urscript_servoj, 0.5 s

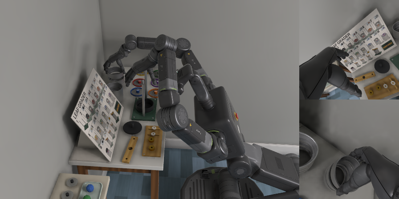R joints -15 128 50 73 107 -62 14, 694 -411 105, 0 0 -100, 100 0 0, 93, tips 16 -11 123, 21 96 125, 3 99 125, -13 95 122, -28 92 108. L joints 168 20 -71 77 99 -116 61, 477 70 350, 0 0 -100, -100 0 0, 96, tips 15 12 123, 21 -106 124, 4 -106 125, -13 -107 122, -28 -104 102. Torso joints 30. Base. Camera 343 1272 1132, 7 -81 -59, -100 -8 0
servoj([-0.2688, 2.2336, 0.8716, 1.2703, 1.8716, -1.0839, 0.2471]) # right
rq_move(7) # right
set_thumb([0.016, -0.011, 0.123]) # right
set_index([0.021, 0.096, 0.125]) # right
set_middle([0.003, 0.099, 0.125]) # right
set_ring([-0.013, 0.095, 0.122]) # right
set_little([-0.028, 0.092, 0.108]) # right
servoj([2.9375, 0.3419, -1.2463, 1.3355, 1.7207, -2.0161, 1.0668]) # left
rq_move(0) # left
set_thumb([0.015, 0.012, 0.123]) # left
set_index([0.021, -0.106, 0.124]) # left
set_middle([0.004, -0.106, 0.125]) # left
set_ring([-0.013, -0.107, 0.122]) # left
set_little([-0.028, -0.104, 0.102]) # left
set_torso([0.030])
set_base([0.000, 0.000, 0.0000])

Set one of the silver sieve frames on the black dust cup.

servoj([-0.1340, 2.2687, 0.8994, 1.5034, 1.8209, -1.1718, 0.5107]) # right
rq_move(48) # right
set_thumb([0.016, 0.041, 0.124]) # right
set_index([0.020, 0.067, 0.125]) # right
set_middle([0.004, 0.080, 0.124]) # right
set_ring([-0.012, 0.086, 0.122]) # right
servoj([2.9314, 0.3442, -1.2477, 1.3422, 1.7207, -2.0128, 1.0701]) # left
set_torso([0.031])
set_base([0.000, 0.000, 0.0002])
